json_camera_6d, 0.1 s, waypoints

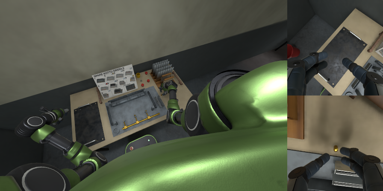R 213 -34 1091, 0 48 88, 61 70 -38, 22, tips 0 -20 145, 12 19 146, -12 19 146. L -556 148 656, -40 27 87, 53 -71 46, 30, tips 0 24 146, 12 -23 147, -12 -23 147. Base. Camera 1003, 0 -48 -88
{"right": {"position": [0.213, -0.034, 1.091], "rotation": [0.794, -0.533, 0.294, 0.608, 0.696, -0.380], "gripper": 0.022, "thumb": [0.000, -0.020, 0.145], "index": [0.012, 0.019, 0.146], "middle": [-0.012, 0.019, 0.146]}, "left": {"position": [-0.556, 0.148, 0.656], "rotation": [-0.749, -0.648, -0.141, 0.527, -0.711, 0.465], "gripper": 0.030, "thumb": [0.000, 0.024, 0.146], "index": [0.012, -0.023, 0.147], "middle": [-0.012, -0.023, 0.147]}, "base": [0.000, 0.000, 0.000]}

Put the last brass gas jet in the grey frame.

{"right": {"position": [0.211, -0.023, 1.110], "rotation": [0.790, -0.535, 0.300, 0.613, 0.692, -0.381], "gripper": 0.017, "thumb": [0.000, -0.016, 0.145], "index": [0.012, 0.016, 0.146], "middle": [-0.012, 0.016, 0.146]}, "left": {"position": [-0.555, 0.147, 0.656], "rotation": [-0.747, -0.648, -0.146, 0.527, -0.712, 0.463], "gripper": 0.030, "thumb": [0.000, 0.024, 0.145], "index": [0.012, -0.023, 0.146], "middle": [-0.012, -0.023, 0.146]}, "base": [0.000, 0.000, 0.001]}
